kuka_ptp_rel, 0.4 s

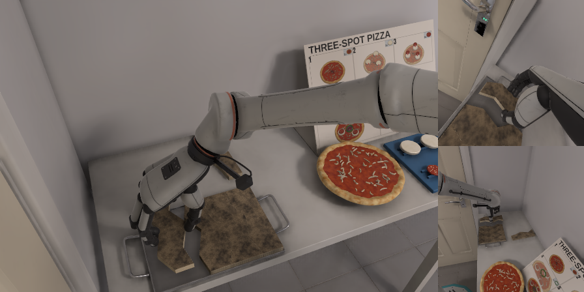R joints 11 23 96 29 53 -95, 689 -2 55, 1 0 -100, 74 68 0, 54, tips 22 34 176, 33 112 178, 9 105 177, -15 61 80, -31 60 72. Torso joints 442. Base. Camera 403 384 726, 31 -67 -68, -91 -41 -1

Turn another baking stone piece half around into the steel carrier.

PTP_REL {A1 -0.26, A2 0.78, A3 -0.17, A4 0.19, A5 0.05, A6 -1.18}
GRIP(38.8)
